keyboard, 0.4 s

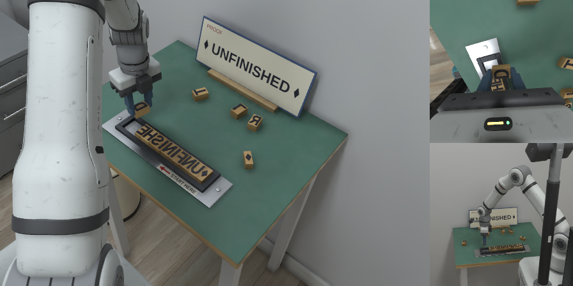R -153 679 707, 0 100 1, 76 0 65, 39. Camera 745, 4 75 66, 100 -5 0

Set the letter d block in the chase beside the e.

> a9 f13 s22 q7 x9
